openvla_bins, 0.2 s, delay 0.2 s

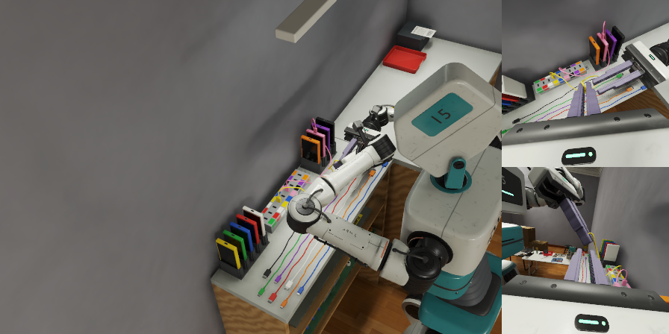R 305 -11 1846, -55 64 -53, -83 -34 44, 19. L 280 -7 1804, -31 18 93, 79 -50 36, 6. Base. Camera 1544, -11 -68 -72

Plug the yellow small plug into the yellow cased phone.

128 128 128 128 128 128 38 128 128 128 126 114 112 0 128 128 128
